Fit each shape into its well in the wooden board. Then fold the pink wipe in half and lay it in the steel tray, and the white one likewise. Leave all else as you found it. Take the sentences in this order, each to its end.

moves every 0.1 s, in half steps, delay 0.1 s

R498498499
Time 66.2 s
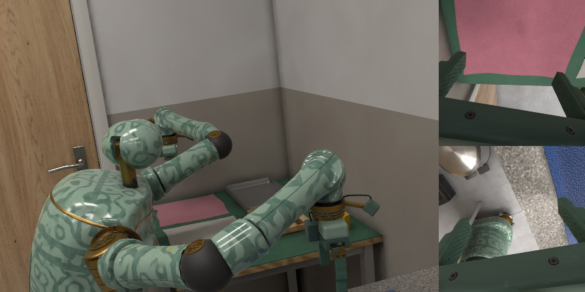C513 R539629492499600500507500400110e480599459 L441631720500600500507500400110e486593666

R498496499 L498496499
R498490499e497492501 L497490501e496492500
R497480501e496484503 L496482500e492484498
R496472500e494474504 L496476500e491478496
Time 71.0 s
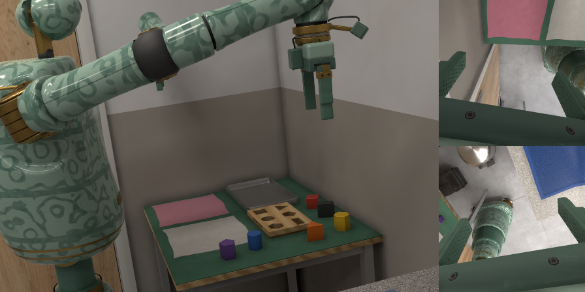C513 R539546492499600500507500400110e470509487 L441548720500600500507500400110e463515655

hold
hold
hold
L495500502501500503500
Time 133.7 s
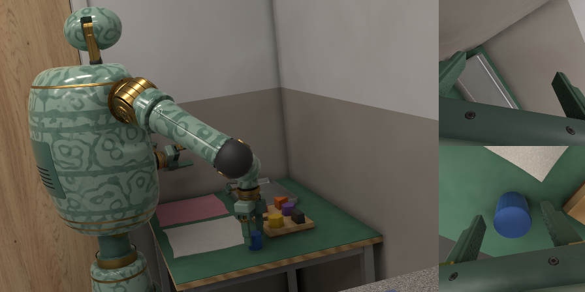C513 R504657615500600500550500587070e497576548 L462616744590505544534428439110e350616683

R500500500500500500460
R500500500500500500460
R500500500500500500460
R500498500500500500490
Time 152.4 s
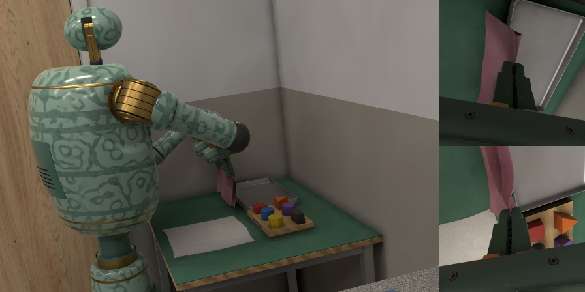C513 R495633698526596506593473525003e500580625 L486633740534594509591465525002e408610703

R565532517507500481500 L565532517505500485500
R562532515507500477500 L562530515505500480500
R556530513506500474500 L556528513505500478500
R552528513507500472500 L554528514505500478500
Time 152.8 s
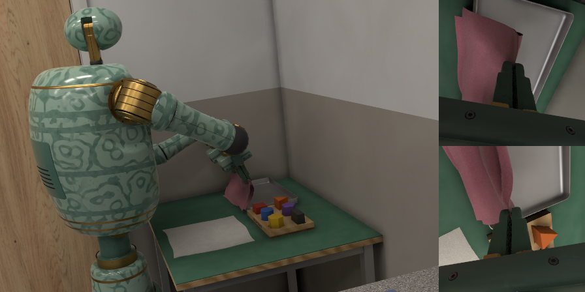C513 R509640702539592510589460523003e498581625 L500640744543590512586455523002e411607710

R551530514507500472500 L552530513506500479500
R553534515508500475500 L555536512505502480500
R555540514506498479500 L558540514505502482500
R555544514504498484500 L560544514503500486500
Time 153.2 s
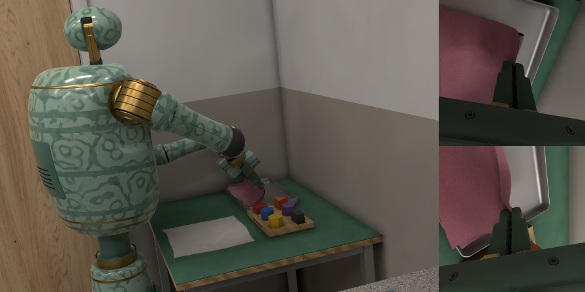C513 R520647705555582514580443521003e496583627 L511648747555582515579443521002e412605713

R554544514 L556544513
R543538513502500496500 L546538510502500496500
R533528510 L534528508
R517514506 L518514505501500498500
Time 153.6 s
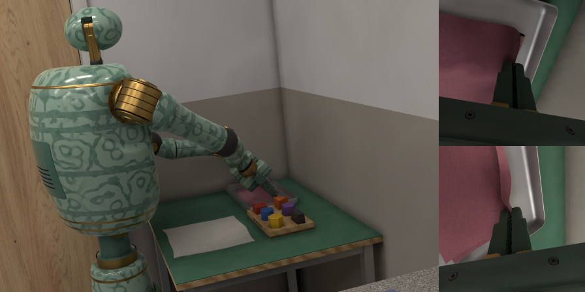C513 R531657708559579515576439521003e490584633 L522657750559579516577439520002e423595716

R504502502
hold
hold
hold
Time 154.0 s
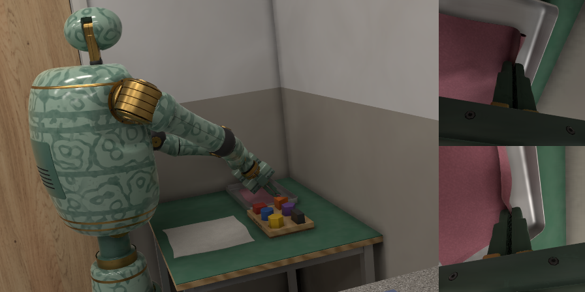C513 R533658708560579515576439520003e489584635 L524658750559579516576439520002e427591717

hold
R500500500500500500517 L498498499500500500518
hold
hold
R498498499
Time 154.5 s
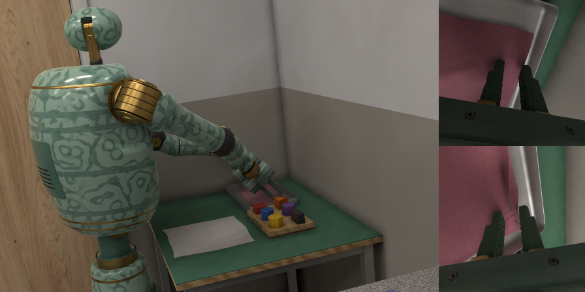C513 R533658708559579515576439520020e488584635 L524658750559579516576439520020e427591716

R490488497 L492490498
R479472494 L479472494
R462452490500500504500 L462454490499500502500e443554498
R449438486497500510500 L448438487499500506500
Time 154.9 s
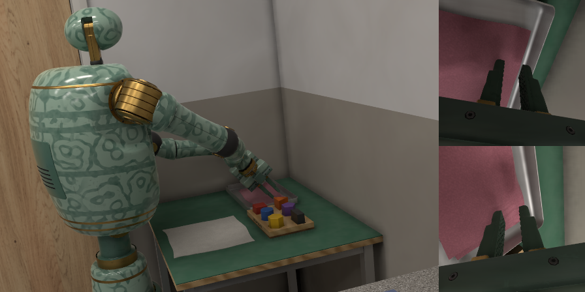C513 R530654708559579515577439520020e491584633 L521654749559579516576439521020e423595716

R439432483496500516500e533486470 L436432481497500514500
R431432477495500524500e530484472 L429432476495500520500
R431444459493500528500e527492464 L430444460495500520500
R438468435494502526500e525502450 L435468438496502521500
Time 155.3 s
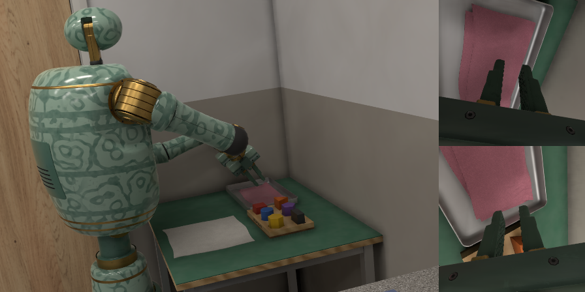C513 R516640703548587513584451522020e498582625 L507640745551585514582447522020e413604713

R444490416493502523500 L440490418497502519500
R451506406495502520500 L451506410498502517500
R456514404495502518500 L456514409497504514500
R456516404495502518500 L456514409497504514500e473518455
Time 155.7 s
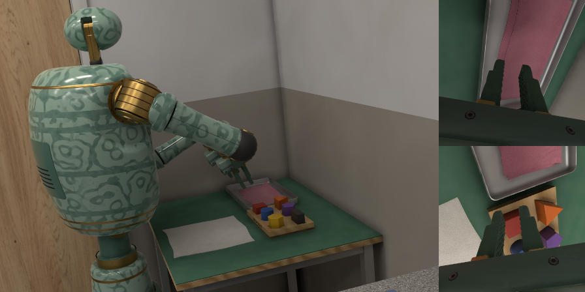C513 R505638685534594510591465523020e503583612 L495638728540591511588458521020e408610701

R456518404493502519500 L456514409497502514500e470516471
R456518404493502519500 L456516409498502513500e471514483
R456516404495502518500 L456516409496504512500e472512488
R456516401495502518500 L455516408495504513500e475510487
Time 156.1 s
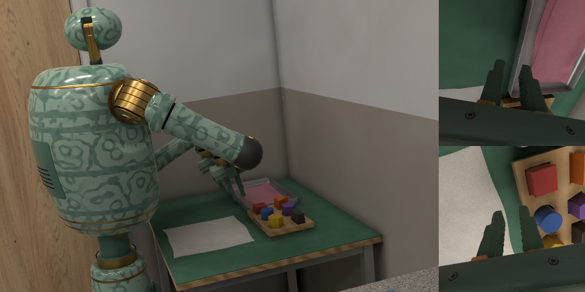C513 R495641662520598506595479523020e506585590 L485642706531595509593468520020e400615694

R456518401494500517500 L457516407497504514500e479508487
R457518402494500517500 L457514407498504513500e484506487
R459516408495502518500 L457514411496504512500e485506490
R462512416495502518500 L460514419496504512500e491504496
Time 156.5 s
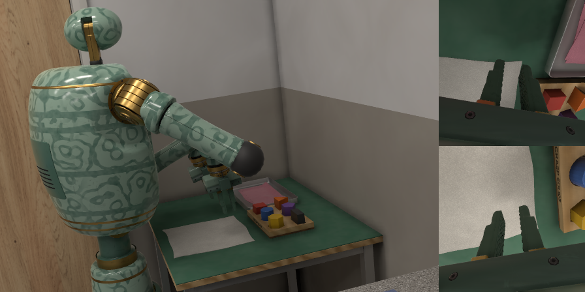C513 R488644643510599503597490523020e505584576 L477644689524597507595475518020e397616692

R468510430495502513500 L467512432496502512500e496500498
R476508445497500510500 L475508447498502508500e498500495
R484506465496500507500 L485506468497502505500e498500490
R492502485 L492504485e499500493
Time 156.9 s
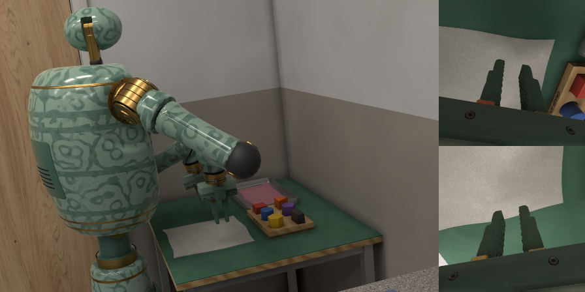C513 R482646630501600501597499522020e502581562 L471647676518598505597482517020e395616691

hold
R500500500500500500500
hold
L500498500
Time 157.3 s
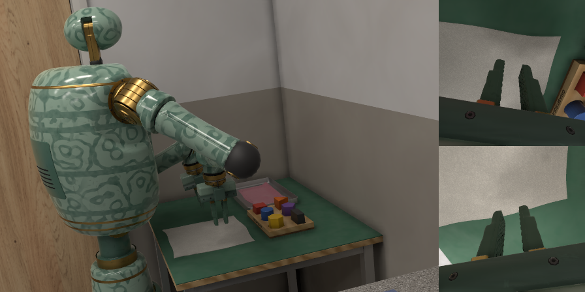C513 R481647629500600500598500522020e502580560 L470647675517599504597483517020e395616690

R492508498500500500526 L494506499501500503526e502500505
R476522495 L482520495497502510500e498502508
R464538491 L471536495496504516500e494502504
R456550489 L462548495496506521500e487504494
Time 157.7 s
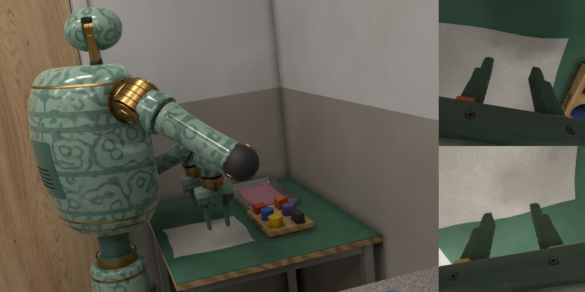C513 R478650628500600500598500522046e501582560 L468650674512599503598488516046e395617691

R461552489500498500500 L465552494495506518500e485504490
R474548494 L476548495496504512500e487504494
R490538497 L487538498499502506500e491502496
R496530498 L496530500e496500496
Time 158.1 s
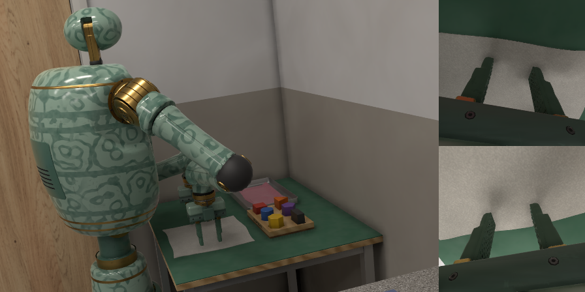C513 R471661626500600500597500523046e496588560 L462661673501600500599499513046e392617689

R498518499 L500520500e497500496
R498508499
L500510500500498500497
L500510500500498500509
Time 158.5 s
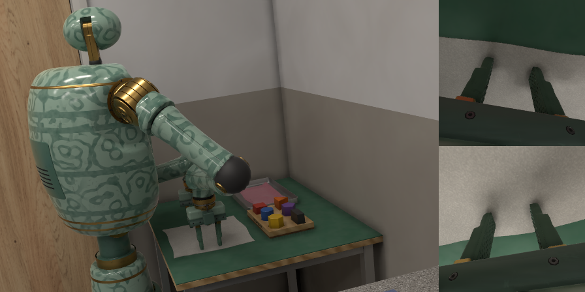C513 R471663626500600500597500523045e495589561 L462663673500600500599500512047e392617688

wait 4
L498508499
hold
hold
R498508499500500500490 L498508499500500500490
R498508499500500500490 L498508499500500500490
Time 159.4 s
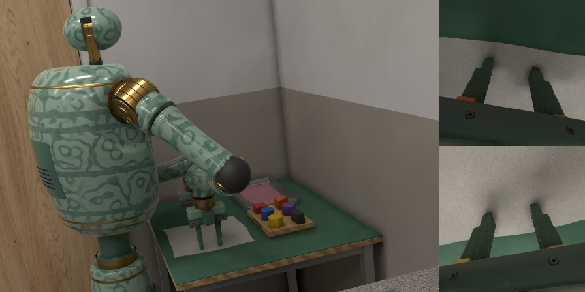C513 R471663626500600500597500523045e496589561 L462663673500600501599500513046e392617688

R498508499500500500490 L500508500498500499490
R503508499500502500490 L500508500498500499490
R503508499500502500490 L500508500500500500490
R503508499500500500490 L500508500500500500490
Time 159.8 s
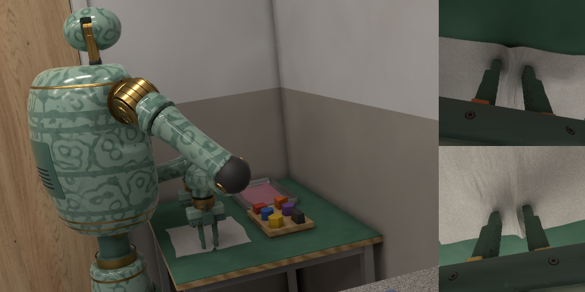C513 R471663626499600499597501523027e496589561 L462663673500600500599500512021e391617688

R503508499500500500490 L502508501500498500490
R503508499500500500491 L502508501500498500491
R503508499500500500491 L500508500500500500494
R501508498500500500495 L500508500500500500495
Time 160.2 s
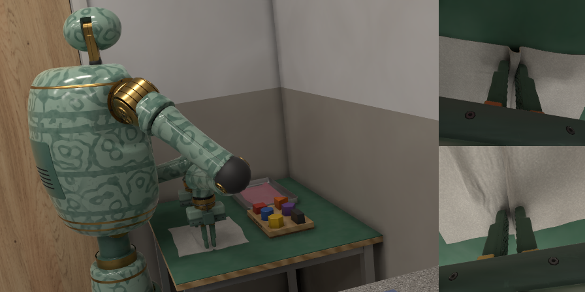C513 R471663626499600499597501523011e496589561 L462663673500600500599500513011e392617688

R501508498500500500495
hold
hold
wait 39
R500490500 L504490500502500496500e500500513
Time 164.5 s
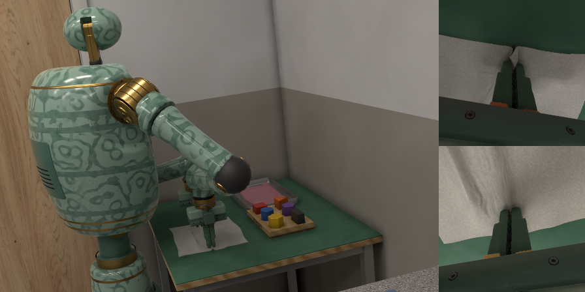C513 R471663626500600500597500523002e496589561 L462663673500600500599500513003e392617688

R505468503500502500500 L509470500502500492500e499500511
R517442506 L519442503504500484500e501500507
R522424509 L523424503505500478500e504498506
R529416510 L529416505506500474500e507498504
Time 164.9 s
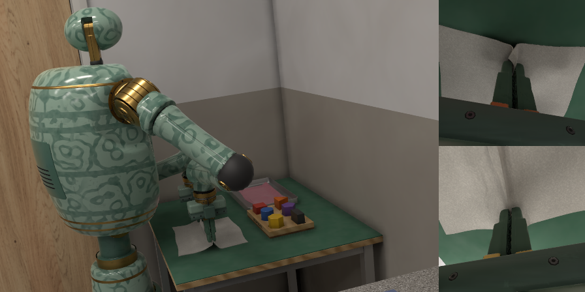C513 R473656627500600500597500523002e498587561 L464657673506600502599494513003e392617689

R533414510 L533416510507500472500e509496500
R535412515 L534416517507500472500e512496504
R531418527501498498500 L531420527506500474500
R525438553500498496500 L526438551505500480500e507498504
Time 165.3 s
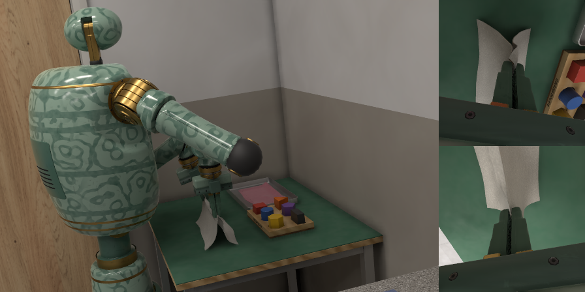C513 R480638629500600500597500523002e504578562 L471638675526596507596473512003e393617690

R518462576502500492500 L518460576504498488500e500500500
R510482590503500490500 L509482589e498502508
R506492595503498490500 L504492594
R505498597503498490500 L503498596
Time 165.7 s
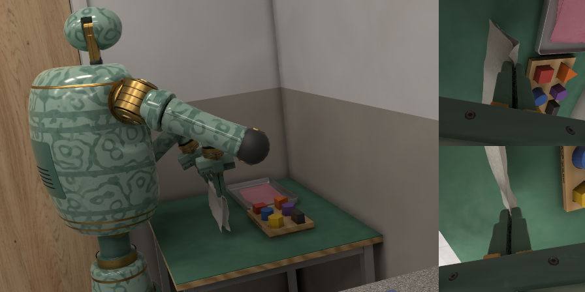C513 R484629644505600501597495523002e510576577 L475629690535593509593464512003e394617691

R505498597504500488500 L503498596500498500500
R506498595504500488500 L503498596499498502500e503492555
R504498594504498488500 L503498596e503488560
R505496597504498488500 L502498595e502488559
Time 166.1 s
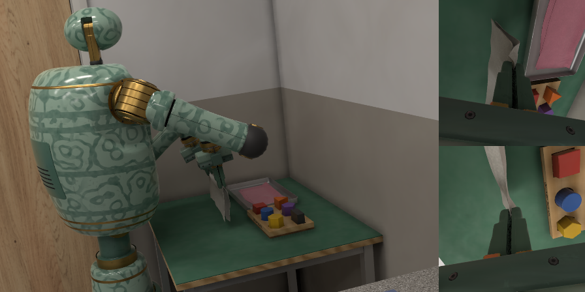C513 R485628665513599503596487524002e510578598 L475628710535593509593464513003e395616701

R504496594503498490500 L502498593500498500500e503486555
R504498589503498490500 L502498589e501482561
R505498583504500491500 L503498582501498503500e500478563
R503498566504500491500 L501498565
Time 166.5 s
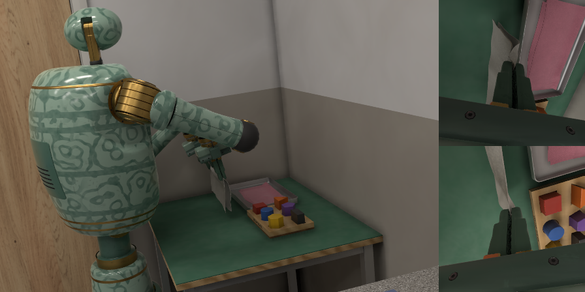C513 R486628685521598504594479525002e505578617 L476628731534594509593465513003e395612714

R503498547 L501498547
R502500523502500496500 L499498524
hold
hold
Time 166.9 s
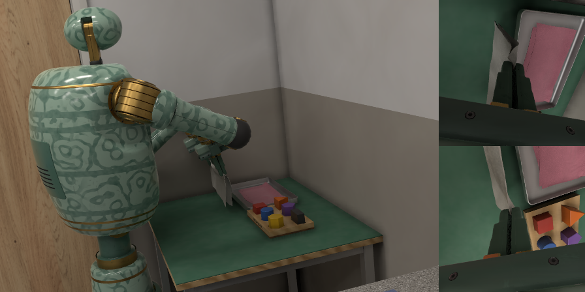C513 R486628696525597506593474525002e500577626 L476628742533594509593466514003e395609721

hold
hold
hold
hold
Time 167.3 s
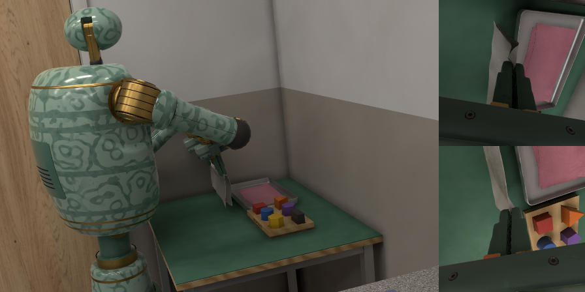C513 R486628696525597506593474525002e500577626 L476628742533594509593466514003e395609721

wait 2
R518508505 L518508505
R538518510 L538518510
R552528513501498498500 L552526513499500497500
R560532514503498495500 L562530515500500496500
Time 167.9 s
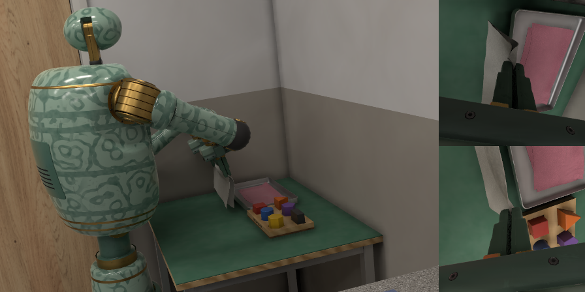C513 R491630698525597506593474525002e500578626 L481631743533594509593466514003e398608722

R564532514504500488500 L563532516502500492500
R564530514505500482500 L563532516505500487500
R560530514506500479500 L560530514505500482500
R555528514507500477500 L556526513506500479500
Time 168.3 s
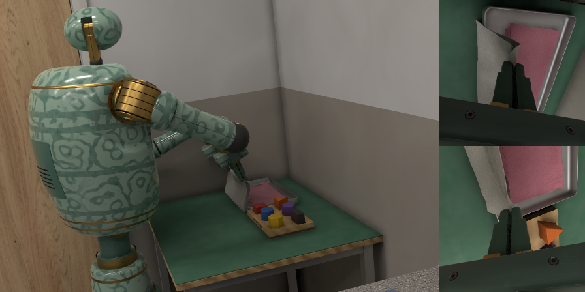C513 R505637701534594508591465524002e499580625 L495638747539592510591460514003e404605723

R551526514506500474500 L552526513506500479500
R547526513506500474500 L549526514506500479500
R549530514508498475500 L552530513505500480500
R552536513507498477500 L552536513505500482500
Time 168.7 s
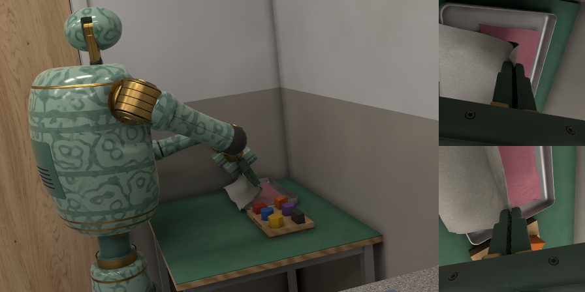C513 R516644704550586512583449522002e497582627 L506644750552584514584447512003e407603723

R552544513505500482500 L552542513504500484500
R547546513504500488500 L550548512503500490500
R538540510504500493500 L539542511503500495500
R526532506 L529530505
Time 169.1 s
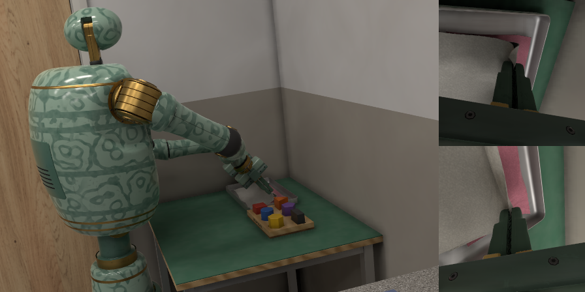C513 R527653707559579515577439520002e493584630 L517653752559579516579440511003e415599722

R513518505 L514516503
hold
hold
hold
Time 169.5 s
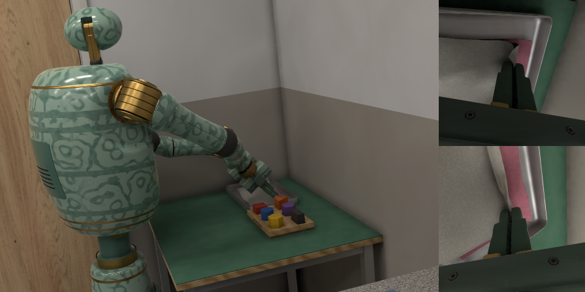C513 R530656708559579516576438520002e490584633 L520656753559579516578439510003e421594721

R498498499500500500518 L498500499500500500517
hold
hold
L500498500
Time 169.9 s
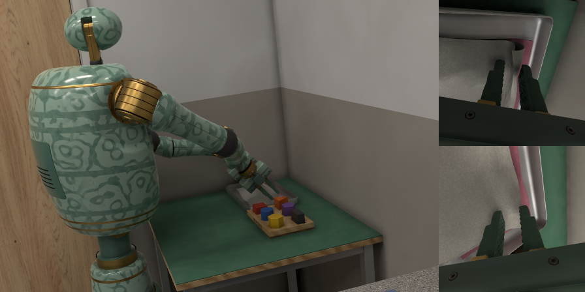C513 R530656708559579516576439520020e490584633 L520657753559579516578439510020e421594721

R498496499 L498496499
R484480496 L485480495
R466460492499500502500 L466460492499500502500
R445442486497500510500e530490471 L444442487498500508500e437538513
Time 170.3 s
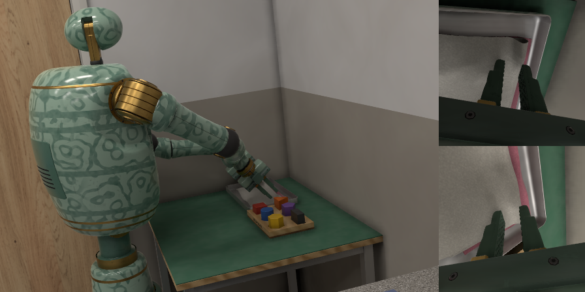C513 R528654707559579516576439520020e491584632 L518654752559579516579439510020e418596722

R428434482495500518500 L428434482495500513500e439532514
R419434479493500528500 L417434478495500520500
R412438478490500533500 L412436478494500526500
R415442477490500533500 L414442479493500528500
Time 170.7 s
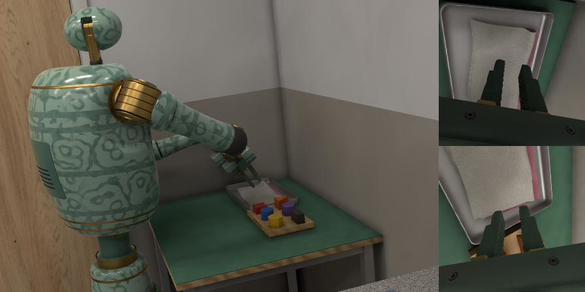C513 R510639702544589512586455523020e498582625 L500638748548587513586451512020e404605723

R423448479491500531500 L422448481494500526500
R441460484494500526500 L440460486495500522500
R458470490495500520500 L458472490496500516500
R478484495 L479486494
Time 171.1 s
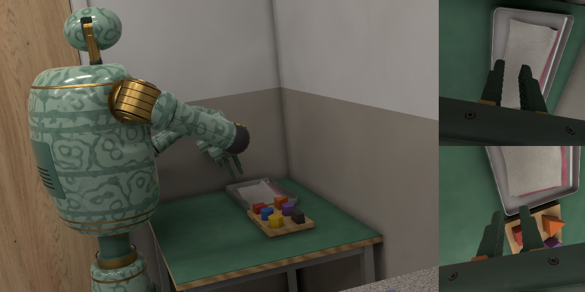C513 R498630699528596508592471525020e499580624 L487630745536593510592463514020e403606722

R492494498 L492494498498500504500
hold
hold
R498500499
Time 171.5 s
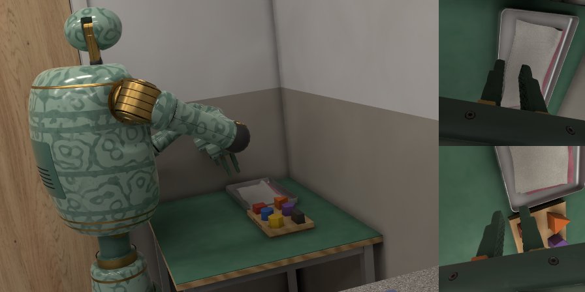C513 R496629699525597507593474525020e500580625 L486629744533594509593466514020e403606722

hold
hold
hold
hold
hold
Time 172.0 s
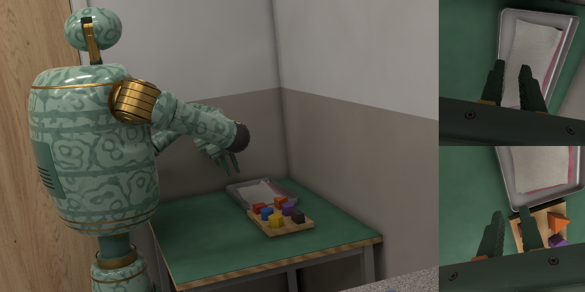C513 R496629699525597507593474525020e500580625 L486629744533594509593466514020e403606722

hold
hold
hold
hold
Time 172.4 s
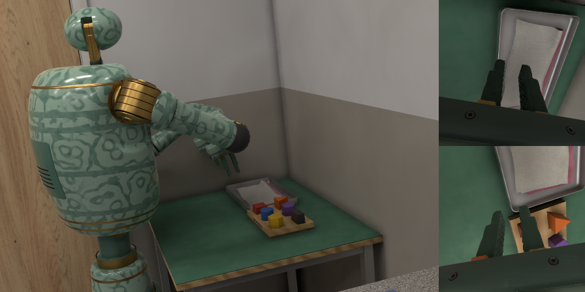C513 R496629699525597507593474525020e500580625 L486629744533594509593466514020e403606722

done
